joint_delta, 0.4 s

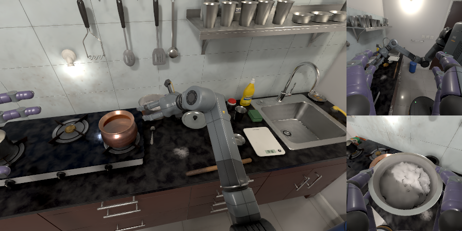R joints 17 2 -1 103 -146 74 -117, 736 -41 349, 64 52 -56, 58 -81 -10, 129, tips 22 -73 175, 22 76 175, -22 68 176, -22 -63 176. L joints -5 38 30 116 -51 94 -144, 423 252 585, 9 -99 -11, -99 -10 4, 151, tips 22 88 176, 22 -88 176, -22 -88 176, -22 88 176. Torso joints 817. Camera 133 -15 826, 74 -13 -66, -18 -98 0

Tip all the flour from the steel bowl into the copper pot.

R555463436460502594533485t500529502i500459503m500455496r500542495 L500500501501500500500500
